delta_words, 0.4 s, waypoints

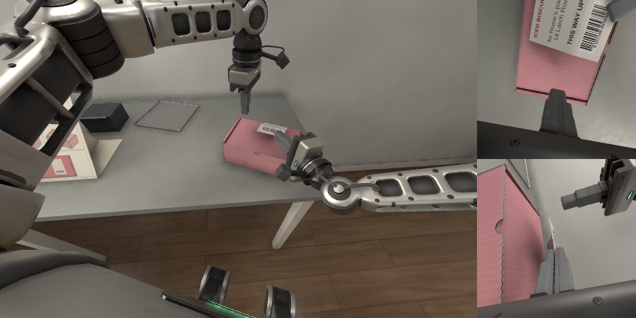R 113 282 344, -38 6 92, 3 -100 8, 0. L 20 250 430, 0 100 0, -36 0 -93, 0. Base. Head 15 48. Camera 418, 0 74 67, 100 0 0

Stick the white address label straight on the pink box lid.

R left 7 down 8 near 3 tipnear 1 ccw 2 close 1 L right 3 up 1 away 8 tipaway 0 B500500500
